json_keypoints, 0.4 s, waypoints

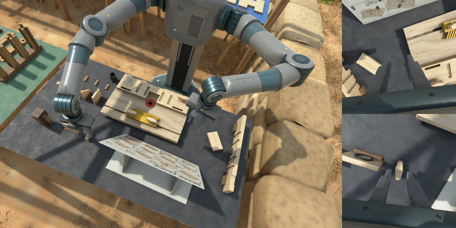R 821 -255 868, 0 0 -100, -18 98 0, 36. L 624 218 998, 0 0 -100, -17 -99 0, 40. Base. Camera 1047 154 1748, -48 -6 -87, -34 93 13
{"right": {"points": [821.1, -254.6, 987.7, 825.7, -282.0, 867.7, 815.6, -227.2, 867.7]}, "left": {"points": [624.4, 218.3, 1118.1, 619.1, 188.2, 998.3, 629.3, 247.5, 998.0]}, "base": [0.0, 0.0, 0.000]}

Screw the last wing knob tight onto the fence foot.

{"right": {"points": [821.2, -254.8, 948.9, 825.8, -282.1, 828.8, 815.7, -227.3, 828.9]}, "left": {"points": [624.6, 218.2, 1118.0, 619.3, 188.1, 998.1, 629.5, 247.4, 997.9]}}
